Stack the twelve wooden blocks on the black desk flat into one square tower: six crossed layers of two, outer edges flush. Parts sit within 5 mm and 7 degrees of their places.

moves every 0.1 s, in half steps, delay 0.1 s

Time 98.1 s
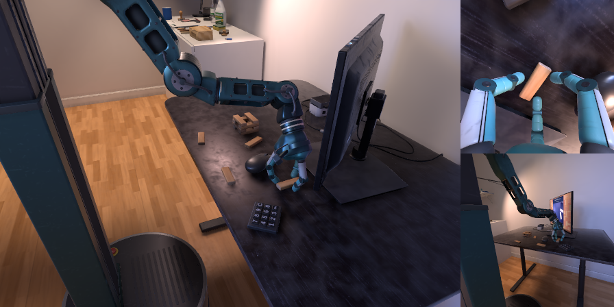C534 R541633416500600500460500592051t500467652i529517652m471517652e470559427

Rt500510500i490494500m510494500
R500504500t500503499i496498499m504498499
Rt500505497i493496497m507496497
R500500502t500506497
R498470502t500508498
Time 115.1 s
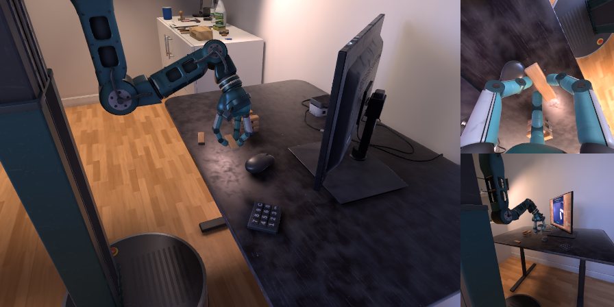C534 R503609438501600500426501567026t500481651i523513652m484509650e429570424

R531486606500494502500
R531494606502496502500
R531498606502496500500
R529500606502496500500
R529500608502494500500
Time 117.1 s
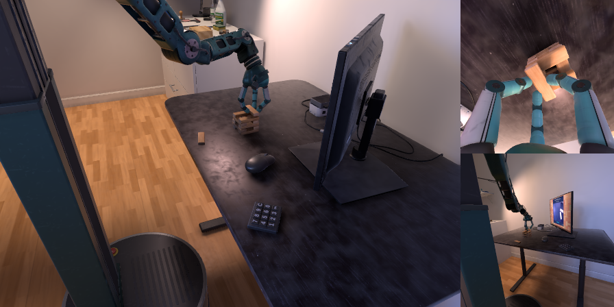C534 R522617503500600500419500559026t500481651i523513652m485509650e465551464

hold
R500500498500500500500
hold
R500500500t500502499i493496498m502499499
Rt500501500i498499500m501500500
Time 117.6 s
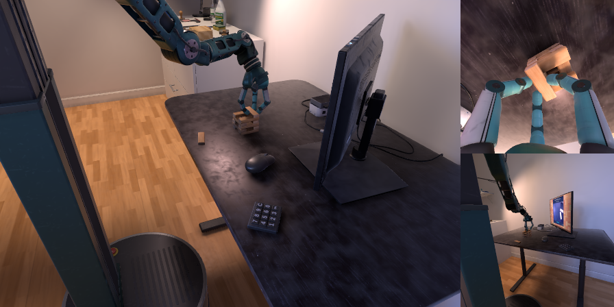C534 R522618503500600500419500559026t500481651i523513652m485509650e464551464

Rt500499500i500500499m499500500
Rt500498500i501500499
Rt500497500i501501499m498501500
Rt500497500i501501500m498501500
Rt500493500i504503500m493504500
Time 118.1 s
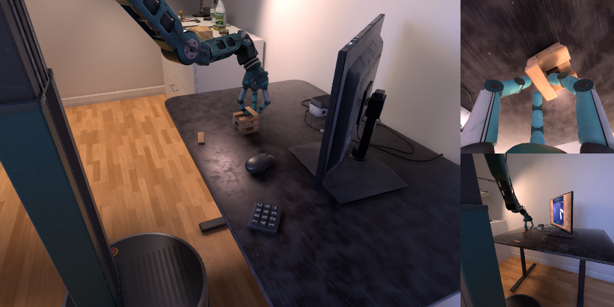C534 R522618503500600500419500559031t500479651i526515652m483510650e464551464

Rt500492501m492505501
Rt500493501i503501500m492504501
Rt500496501i499500500m495503501
R498496500m497502501
R492478497500498500500
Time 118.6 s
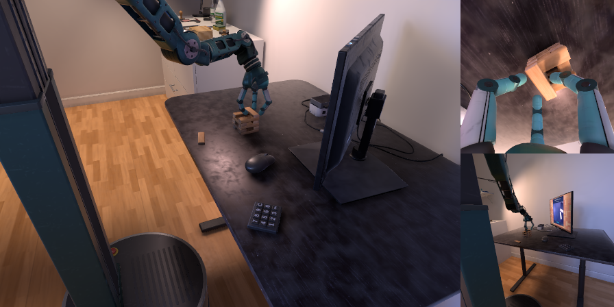C534 R522617503500600500419500559046t500470652i529517652m474515651e464551464

R479464489500494500500
R452472477500482500500t500499500
R428490466500472500500
R415502461500468500500
R415508459500466500500
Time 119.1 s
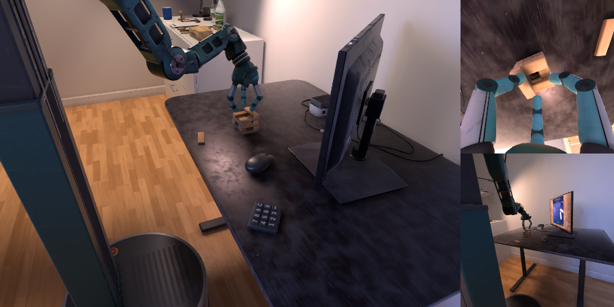C534 R510612497501600501411500546046t500469652i528516652m473515652e455560456

R415512461498466502500
R417514461498466502500
R417514461500466500500
R417516461500466500500
R420518463500468502500
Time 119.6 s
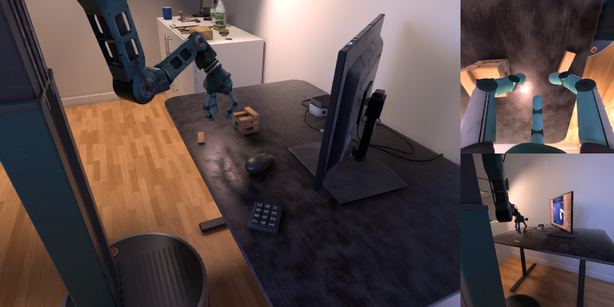C534 R487615487501600500401501515046t500469652i528516652m473515652e437569436

R426522465500468502500
R442526474500474502500
R463526482500482500500
R482518493500490500500
hold
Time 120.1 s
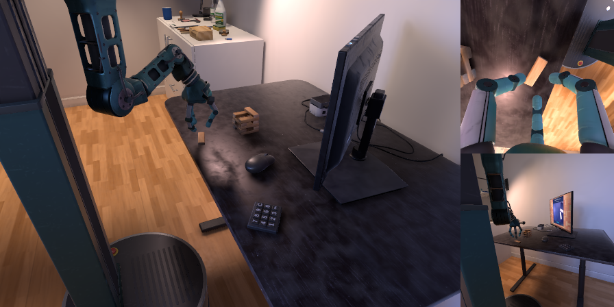C534 R471621479501600500400501492046t500469652i528516652m473515652e427570419

R500500500
hold
R500504500t500497500i502501500m497502500
R500520500
R502538500
R502544500
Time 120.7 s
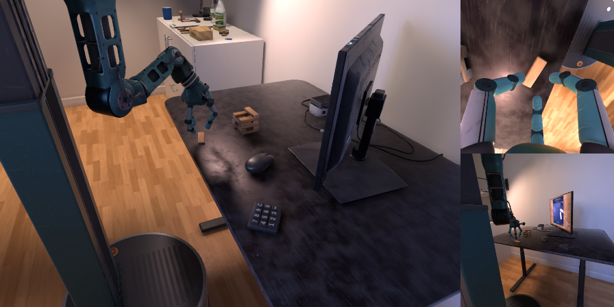C534 R471623480500600500400500491050t500466652i529517652m471517652e426570418

R502542500
R500532500
R500522500
R500512500
hold
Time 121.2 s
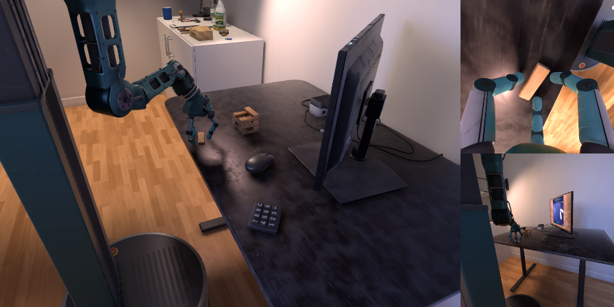C534 R471633479500600500400500491052t500466652i530517652m470517652e426570418

Ri500500501m500500501
hold
Rt500502501i499499501m501499501
Rt500507500i494496500m506497500
Rt500511500i490494500m510494500
Rt500511500i489494500m511494500
Rt500503499i497498499m504498499
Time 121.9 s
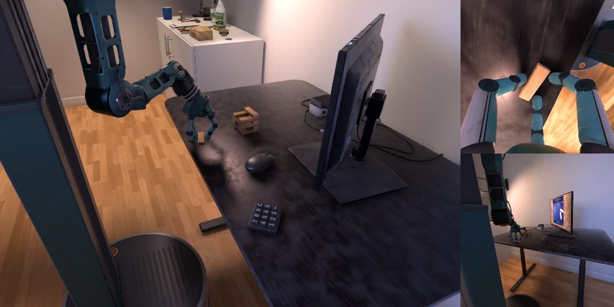C534 R471633480500600500400500491042t500472652i526515652m474515653e426570418

Rt500505498i494497497m506496497
R502500500t500506497i494496497m506496497
R506474502500498500500t500507498
R514446507500494500500
R541438519500488500500i498498499m503498499
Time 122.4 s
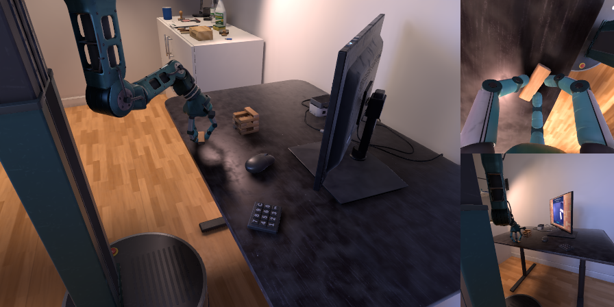C534 R472631480500600500400500491030t500475652i519511651m481511651e426570418

R568442532500480500500i498498499m502498499
R583452539500478500500
R589460543500478500500i498497499m502497499
R591468544500478500500t500508497i498497499m502497499
R587472541500478500500i499497499m502497499
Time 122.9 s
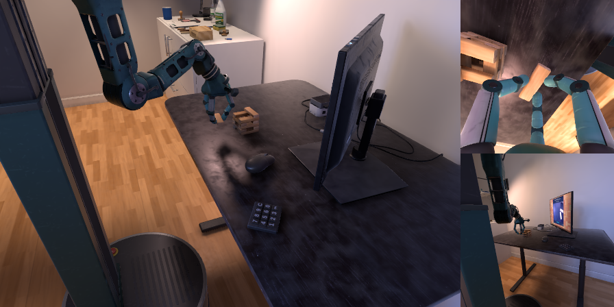C534 R490617488500600501403500474030t500475653i519511651m481511651e434570431

R572476534500482498500i499497499m502496499
R554482525500486498500i499496499m502496499
R527490512i499496499m501496499
R508496503i499496499m501496499
Ri499496499m501496499
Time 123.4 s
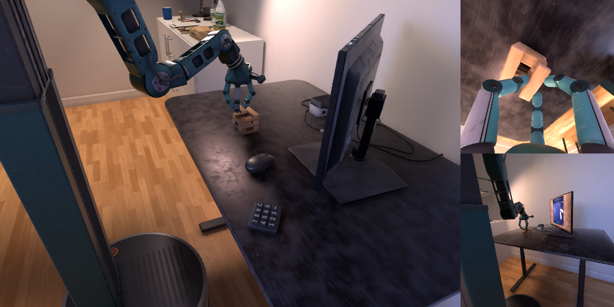C534 R507611496500600500408500460030t500475652i519511651m481511651e446566442

Ri500496500m501496499
R498502500i500496500m501496499
R498516500i500496499m501496499
R498530500i500495499m500495499
R500530500500498500500i500495499m500495499
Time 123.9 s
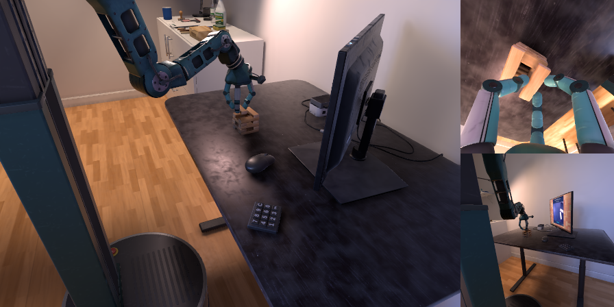C534 R507613496500600500408500460030t500475652i519511651m481511651e446566442

R500522500i500496499m500495499
R500512498i500496499m500495499
Ri500496499m500495499
Ri500496500m500495499
Ri500496500m500495499
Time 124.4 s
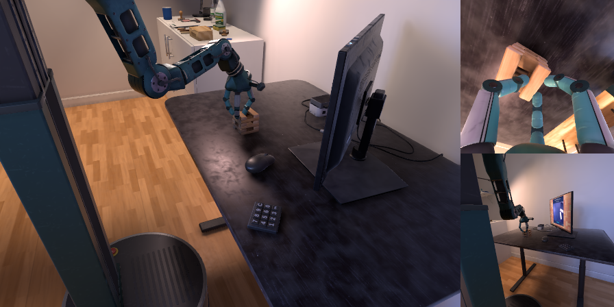C534 R507618496500600500409500459030t500475652i519511651m481511651e445567441

Rt500506498i500497500m500496500
Rt500502500i500499500m500499500
Rt500499500i500500499m499500500
Rt500499500i501501500m499501500
Rt500498500i502501500m498501500
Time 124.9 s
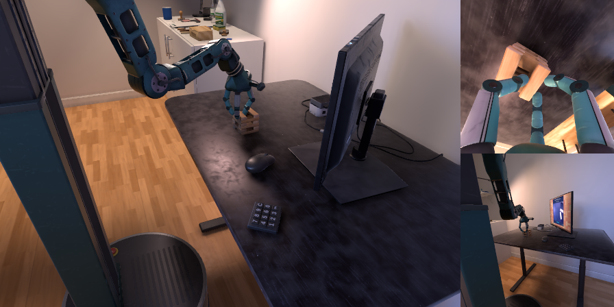C534 R507618496500600500409500459031t500474653i520511651m481511651e445567441

Rt500498499i503502500m497502500
Rt500496499i505503500m495503500
Ri505503501m495503501
Rt500498500
Rm497502501
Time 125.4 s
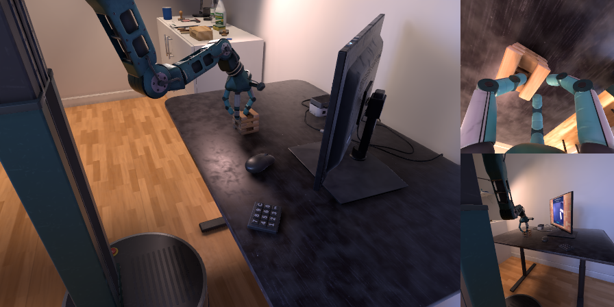C534 R507618496500600500409500459042t500469652i524514651m476514652e445567441

R500496500i502501500
R500468500i501501500
R504434498
R511412491
R521408485
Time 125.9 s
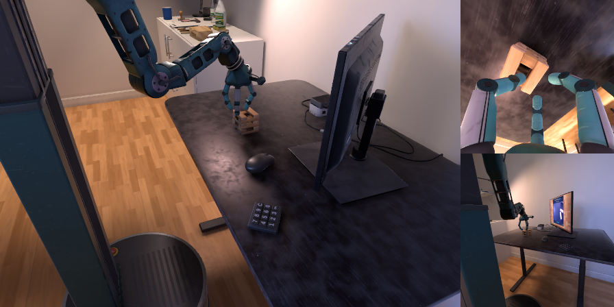C534 R507610496500600500409501459046t500469652i527516652m473516653e446566442

R531428478
R535454476
R523478485
hold
hold
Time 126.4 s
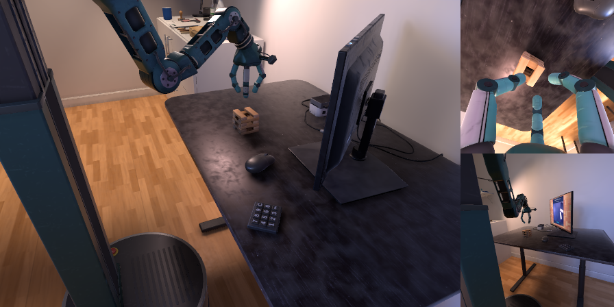C534 R514594491500600500409500459046t500469652i527516652m473516653e452564444

hold
hold
R500500500
hold
hold
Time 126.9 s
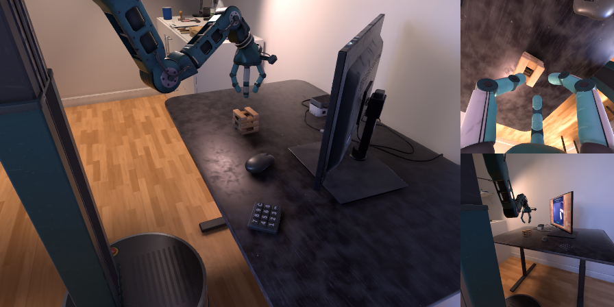C534 R514594491500600500409500459046t500469652i527516652m473516653e453564444

hold
hold
hold
hold
hold
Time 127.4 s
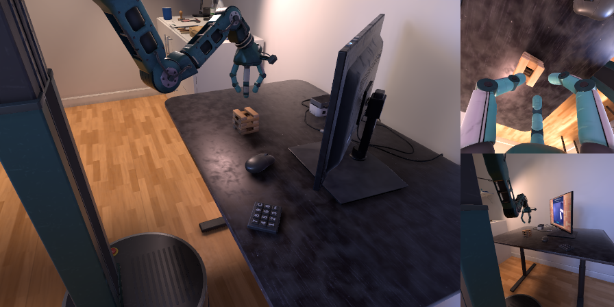C534 R514594491500600500409500459046t500469652i527516652m473516653e453564444

done
